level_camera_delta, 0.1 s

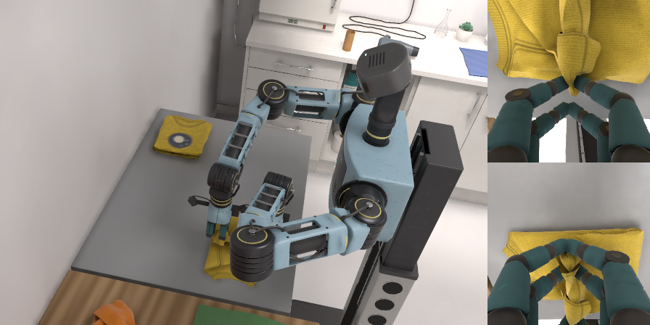R 32 1090 970, 0 100 1, 18 -1 98, 0, tips 19 -7 128, 19 2 127, -19 10 130, -19 -8 129. L 173 1089 949, 0 100 0, 18 0 98, 1, tips 19 11 129, 19 -6 128, -19 -5 128, -19 4 128. Base. Camera 1152, 6 64 76, 100 -10 0

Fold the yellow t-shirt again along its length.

R497516486499500501500t500522486i500469474m500460469r500537471 L498515486500500500499t500473483i500536471m500534472r500466472 B500500500
